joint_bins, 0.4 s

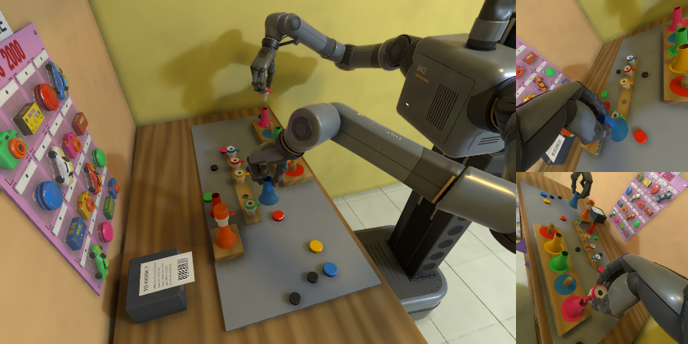R joints 15 68 10 112 89 -85 -18, 527 -366 196, 0 0 -100, 72 69 0, 25, tips 16 27 123, 25 68 124, 6 69 124, -14 43 56. L joints 61 65 -51 111 76 -62 19, 609 122 170, 0 0 -100, -77 64 0, 16, tips 17 -31 123, 25 -63 124, 6 -63 124, -14 -43 56. Torso joints 623. Base. Camera 702 615 626, -10 -75 -65, -99 16 -3

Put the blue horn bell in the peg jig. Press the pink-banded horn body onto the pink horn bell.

125 121 121 118 131 129 109 27 128 128 128 128 128 128 128 128 128 128 128 128 128 128 128 128 128 128 128 2 128 128 128 128 128 128 128 128 127 128 128 128 128 128 128 128
